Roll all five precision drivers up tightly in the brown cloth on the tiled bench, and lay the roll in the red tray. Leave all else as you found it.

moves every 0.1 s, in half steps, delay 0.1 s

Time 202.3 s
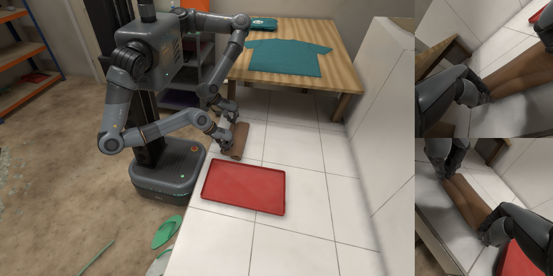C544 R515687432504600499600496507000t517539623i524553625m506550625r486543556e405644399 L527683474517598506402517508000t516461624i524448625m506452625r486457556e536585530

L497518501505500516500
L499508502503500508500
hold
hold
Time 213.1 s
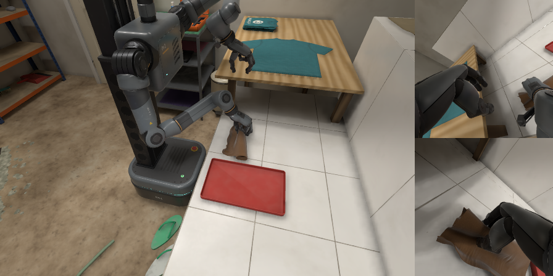C544 R539686457501600500596499473015t515527623i524557626m506559624r486543556e438655419 L535616483503599510400502507043t517483624i526424624m506424625r487460566e523547566

Ri499488496
hold
Ri499487496
hold
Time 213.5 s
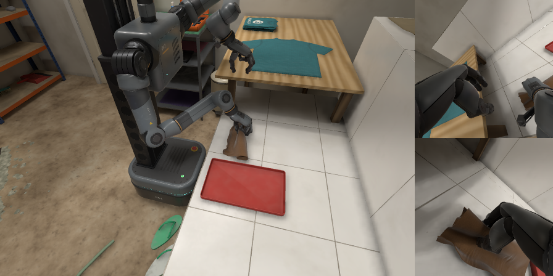C544 R539686457501600500596499473014t515527623i524557626m506559624r486543556e438655419 L535616483503599510400502507043t517483624i526424624m506424625r487460566e523547566

hold
R500504500t503517496m500492497
hold
hold
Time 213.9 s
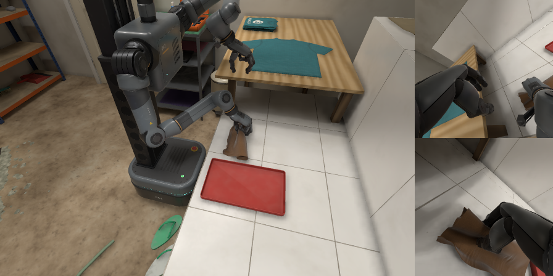C544 R539686458501600500596499473014t515527623i524556626m506558624r486543556e438655419 L535616483503599510400502507043t517483624i526424624m506424625r487460566e523547566

Ri499487495
hold
hold
hold
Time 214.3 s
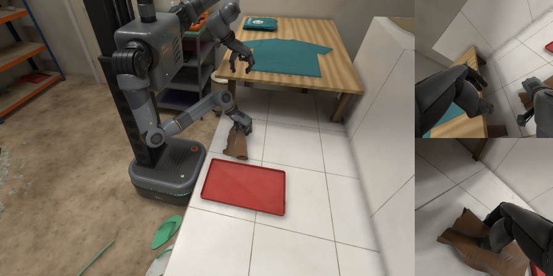C544 R539686458501600500596499473014t515527623i524556626m506557624r486543556e439655419 L535616483503599510400502507043t517483624i526424624m506424625r487460566e523547566

Rm500493497
hold
hold
hold
